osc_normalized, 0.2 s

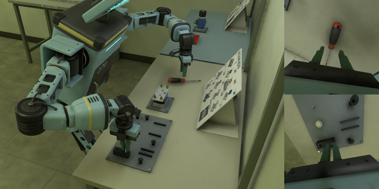R 372 -374 60, 1 1 -100, 100 -1 1, 10. L 455 299 70, 0 0 -100, -44 90 0, 48. Base. Camera 694 -1068 856, -28 77 -57, 94 35 1

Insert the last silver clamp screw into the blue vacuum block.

[0.001, -0.001, 0.093, 0.000, 0.000, 0.000, 1.00, 0.000, 0.000, 0.000, 0.000, 0.000, 0.000, 0.13, 0.000, 0.000, 0.000]
